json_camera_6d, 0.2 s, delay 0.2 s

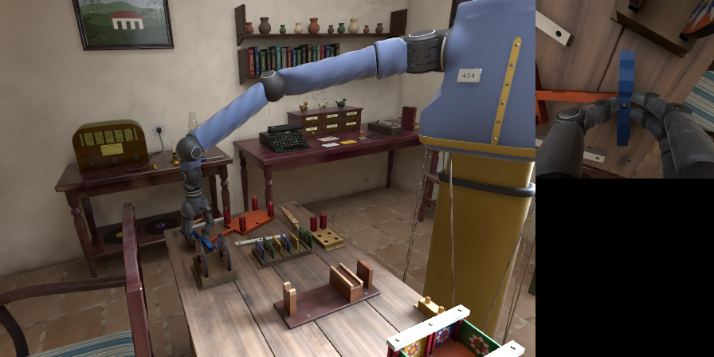R -267 231 1233, 4 94 34, -70 27 -66, 15, tips 0 -19 176, 15 17 178, -15 18 177. Base. Camera 676, -4 -94 -34
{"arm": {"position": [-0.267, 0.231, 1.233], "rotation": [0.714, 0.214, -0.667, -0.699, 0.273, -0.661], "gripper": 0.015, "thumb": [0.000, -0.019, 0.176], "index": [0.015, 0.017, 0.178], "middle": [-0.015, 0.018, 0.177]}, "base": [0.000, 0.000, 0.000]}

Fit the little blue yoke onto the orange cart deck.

{"arm": {"position": [-0.267, 0.245, 1.238], "rotation": [0.715, 0.214, -0.666, -0.698, 0.275, -0.661], "gripper": 0.000, "thumb": [0.000, 0.005, 0.165], "index": [0.015, -0.003, 0.170], "middle": [-0.015, 0.001, 0.171]}, "base": [0.000, 0.000, 0.000]}
